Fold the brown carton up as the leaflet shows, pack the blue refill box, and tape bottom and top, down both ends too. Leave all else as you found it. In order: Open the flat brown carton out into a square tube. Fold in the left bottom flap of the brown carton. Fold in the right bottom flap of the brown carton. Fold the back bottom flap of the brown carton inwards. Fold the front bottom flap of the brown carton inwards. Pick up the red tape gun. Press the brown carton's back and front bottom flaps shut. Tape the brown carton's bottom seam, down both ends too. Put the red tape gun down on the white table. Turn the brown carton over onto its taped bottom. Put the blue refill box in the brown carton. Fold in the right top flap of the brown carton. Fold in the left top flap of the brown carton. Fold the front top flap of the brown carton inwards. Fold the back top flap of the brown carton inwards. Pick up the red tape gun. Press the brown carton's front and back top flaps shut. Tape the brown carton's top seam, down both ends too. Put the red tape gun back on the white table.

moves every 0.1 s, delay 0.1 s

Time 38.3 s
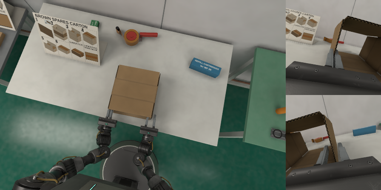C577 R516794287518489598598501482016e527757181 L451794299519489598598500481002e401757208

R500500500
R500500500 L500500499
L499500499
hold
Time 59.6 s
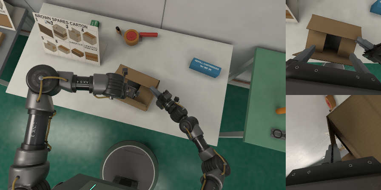C577 R512763320433514573486594469003e586733215 L478743308515593534592500460110e415655298

R498515495519500491500 L482513460507501496500e503493499
R499516496519500491500 L491530478504500498500
R499515498517500492500 L497534493
R500512500513500494500 L499520500500500500500
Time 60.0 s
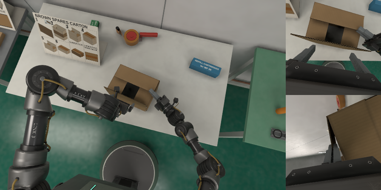C577 R511767319434504575495599491003e581737213 L475752299517591539592500460110e416659298

R499507500505500497500
R500501499495500502500 L500501501
R500495501487500506500
R501490503482500508500
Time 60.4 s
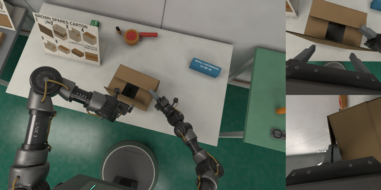C577 R511766319434507575494599485003e582737213 L474753299517591539592500460110e416660299

R502487504481500509500 L502499503
R502487504482500509500 L503497508
R502487505482500509500 L506496513
R503487506482499509500 L507497516499500500500e496502501
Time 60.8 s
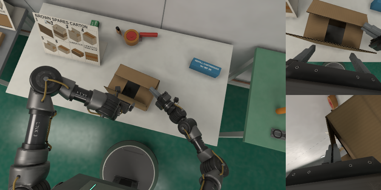C577 R512761321433519571482589459003e586732216 L476752302517591539592500460110e416660299

R503488507482499508500 L508500517498500501500e497505500
R503489507482500508500 L508502518498500501500
R502492505486500506500 L508504519498500501500
R500496501493499503500 L508505519
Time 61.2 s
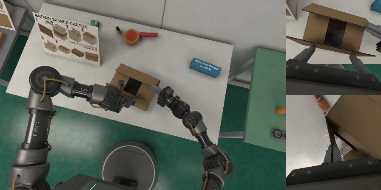C577 R514757324431529567472575439003e588727221 L479753309516592535591500459110e415661299

L508507518499499501500
R498499498 L507510517498499501500
L507512517
L506514516499498501500
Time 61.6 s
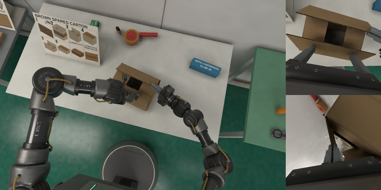C577 R514756324431529566471573438003e588726222 L482757315515593532591499458110e417664299

L504516514499498501500
L503517512499498501500
L502516509499498501500
L501516507499499501500
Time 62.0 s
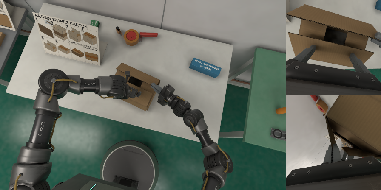C577 R514756324431529566471573438003e588726222 L484763320514594529591499459110e419669298

R498500497500498500519 L501515505499499501500
L500514504499499502500
L500513502
L499512501499499501500
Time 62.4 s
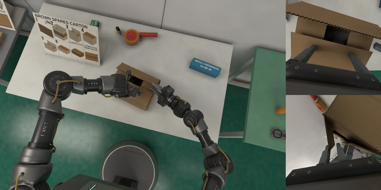C577 R513756323430529565472573438022e588726221 L484767321513595528591500459110e422672298

R504499497500499500500 L499505500
R512495489 L498493499501500500500
R521491481 L497483496503500499500
R526489475 L495478491504500499500
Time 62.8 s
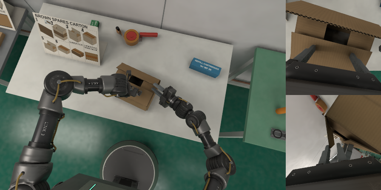C577 R519754318430529565473573437022e593725217 L484763320514594530591500459110e420670298

R524484474500500500478 L494477487504499499500
R517476478 L492477483503500499500e491481502
R510471482 L491474482502500499500
R508470484 L491467483
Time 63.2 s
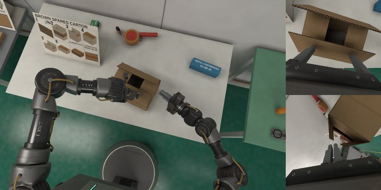C577 R526746310430529565472573438000e603721209 L481755315515593534591500460110e416663299

R506476487 L493469487
R503487493 L497483493
L499495498
hold
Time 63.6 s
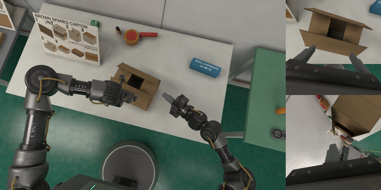C577 R527739306430529565473573438000e606718206 L479746311515593534592500460110e415657298

R500501501
L500501500
L500500499
L500500498
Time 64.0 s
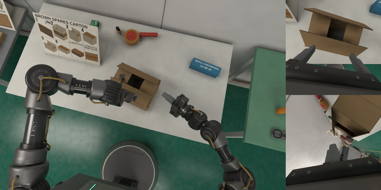C577 R527739307430529565473573437000e606718206 L479747311515593534592500460110e415657298

R500500499 L500499498
hold
hold
hold
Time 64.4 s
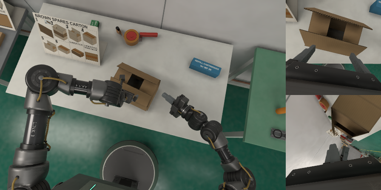C577 R527740307430529565473573437000e606718206 L479747311515593534592500460110e415657298

hold
R500485500 L500486500
R500473500 L500474500
R500477500 L500477500
R500491499
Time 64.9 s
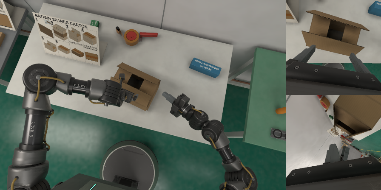C577 R528733307430529565473573438000e608715207 L480740311515593534591500460110e414652298

hold
hold
hold
hold
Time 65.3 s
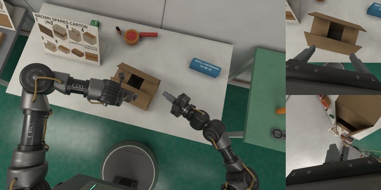C577 R528732307430529565473573437000e608715207 L480739311515593534592500460110e414652298

hold
B504500494
B510500485
B517500473
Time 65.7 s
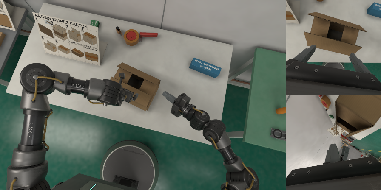C577 R529732306431529566472573438000e609715206 L481739311516593534591500459110e417652301

R503501502 B523499462
L503501502 B530499451
B536498444
B541498436
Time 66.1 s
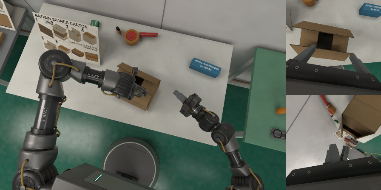C577 R548732309439529573465573442000e616715199 L501739319519593532586500448110e439652318

R502501500 B544497430
L501500500 B548497425
L502500499 B550496420
B551496420
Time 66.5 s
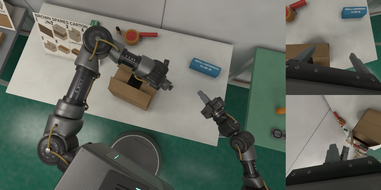C577 R582732307456529585453573450000e626715184 L538739328526593527573500431110e478652340

B551496420
B550496422
B548496425
R499499499501500500500 B546497429
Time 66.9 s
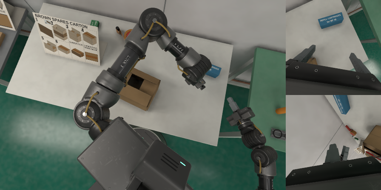C577 R619732297477529593443573463000e632715167 L581739327531593520554500416110e525652353

B541497436
R499500500 B536498442
B532498451
L498499500 B525499462
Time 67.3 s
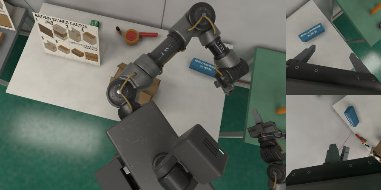C577 R645732283494529596437573474000e633715154 L614739320534593514538500407110e561652356

L497499501 B518499471
R497499501 B511499482
B505499490
R497498501 L497498501 B501499487
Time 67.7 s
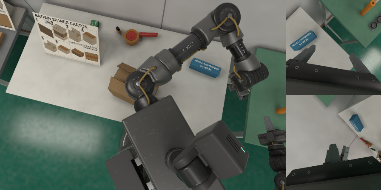C577 R655732276502529596435573479000e634715150 L626739315535593511531500405110e573652355

B499499475
R500499499 L499499498 B499499467
B500499475
hold
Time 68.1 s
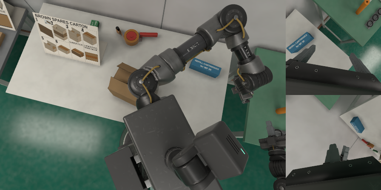C577 R657732266509528595434573484000e628715142 L631739306536593509524500403110e582652351

L500500502
hold
L498500504
hold
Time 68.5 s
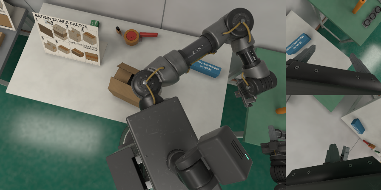C577 R657732267509529595434573484000e628715142 L631739308536593508524500403110e582652351

hold
hold
hold
R499500502
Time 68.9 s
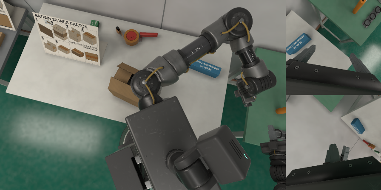C577 R658732266509528595434573484000e628715142 L632739306536593509524500403110e582652351

hold
L499500501499500500500 B500500500
L499500507493503499500
L497500514486506498500
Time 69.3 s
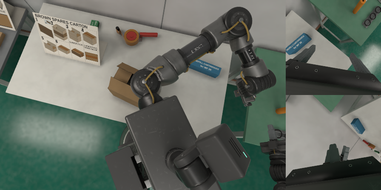C577 R657732266509529595434573484000e628715142 L631739307536593507523499403110e579653354

L496498523482507496500
L496496528481507493500
L497493530482506490500
R500499499 L498492529483505489500
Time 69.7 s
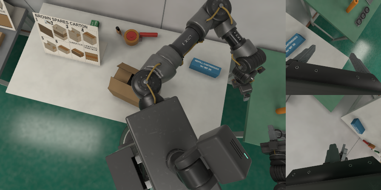C577 R657732267509529595434573484000e628715142 L630738317542589482513474404110e558660375

L500491529484504488500
L500492529484503487500
L500492530484502486500
L500493531485502485500
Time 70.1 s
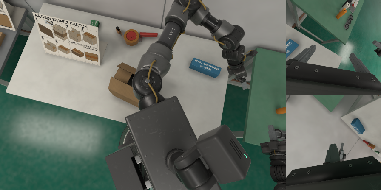C577 R658732266509528595434573484000e628715142 L630734330557571459500450414110e536669386

L500493530486502485500
L501493527486501485500
L501493525486501485500
L500493524486502485500
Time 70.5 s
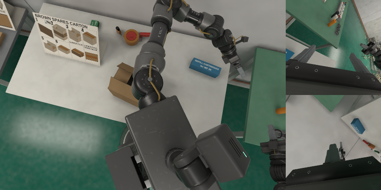C577 R657732266509529595434573484000e628715142 L630732340567551447488437423110e522677389

L500493524487502484500e485516500
L499494523487501484500
L498494521487501484500
L497493520487502484460
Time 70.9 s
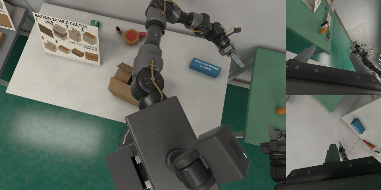C577 R658732266509529595434573484000e628715142 L629729351575522437468428438110e517684388

L495493518487502484460
L494493518487502484460
L492494517487501484474
L491494517487501483500
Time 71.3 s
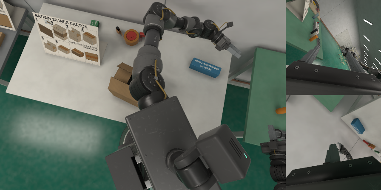C577 R658732266509529595434573484000e628715142 L626725359575493434450429451068e516696385

L490494517487500483500
L489494517487500483500
L487494516487499484500
L485495517486499484500
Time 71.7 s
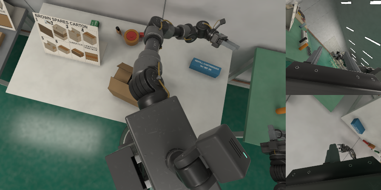C577 R658732266509529595434573484000e628715142 L622723366571469436435435461068e518714376

L485495518486498484500
L484496519486497484500
L484496519486496485500
L483497518485496485500
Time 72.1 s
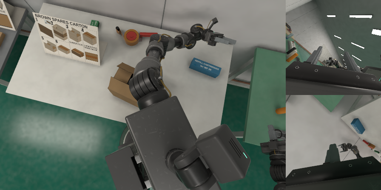C577 R658732266509529595434573484000e628715142 L614721375562441448422446469068e522729363

L483496518485495485500
L483496518485495485500
L483496518485495485500
L483497518485495485500
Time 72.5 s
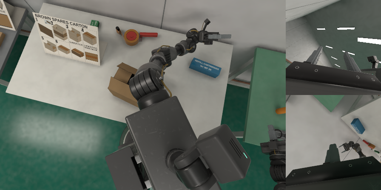C577 R658732266509529595434573484000e628715142 L607720382552423463415456471068e529737352

L484497518485495485500
L484497518486495485500
L484497517486494485500
L484497517485494485500
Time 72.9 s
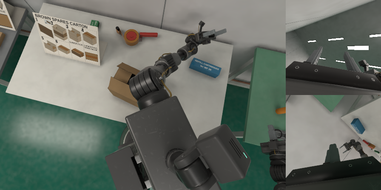C577 R658732266509529595434573484000e628715142 L600719389537409483409469471068e536739344

L485498516485495485500
L484499516486495485500
L484500516487495485500
L485500516487495485500
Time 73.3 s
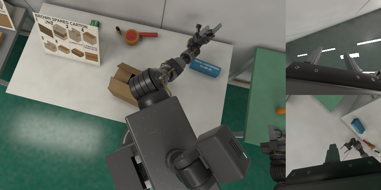C577 R658732266509529595434573484000e628715142 L592719396515401505407484467068e542739338

L485500515487495485500
L484501515487495484500
L483502514487495484500
L484503514487495484500
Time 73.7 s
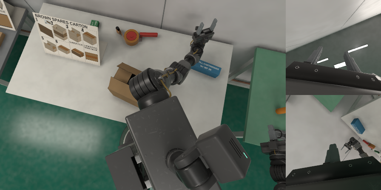C577 R658732266509529595434573484000e628715142 L585720403492403523407499462068e550738333

L484505513488494485500
L484505513488494484500
L483507514488495484500
L483507513488495484500
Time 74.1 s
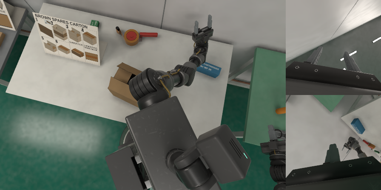C577 R658732266509529595434573484000e628715142 L579722407472411536411510455068e558734330

L483507512489494484500
L483509512489494484500
L483510512489494484500
L482511511488493484500
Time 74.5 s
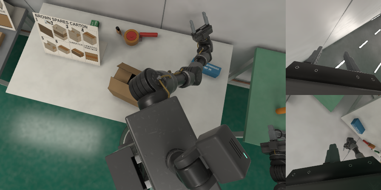C577 R658732266509529595434573484000e628715142 L572725412450426545419522446068e565729329

L481512511488493484500
L480513510489493484500
L479513510489493484500
L480514510489493484500
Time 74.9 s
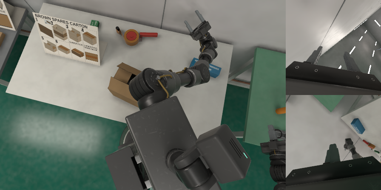C577 R658732266509529595434573484000e628715142 L564730417431447549431530434068e572722328

L479515509489492484500
L478515509489491485500
L478515509489491485500
L478515509489492485500
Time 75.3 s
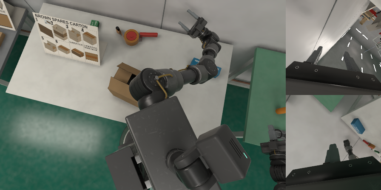C577 R658732266509529595434573484000e628715142 L554737421415474546448532421068e577713332

L477515509489492485500
L477515508488492485500
L477515508488492484500
L477515508489492484500
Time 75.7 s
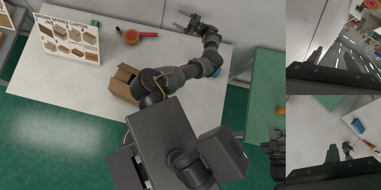C577 R658732266509529595434573484000e628715142 L546743424408496539462529412068e579703339

L478515508489492484500
L478514508489492484500
L478513508489493484500
L478512508489494484500
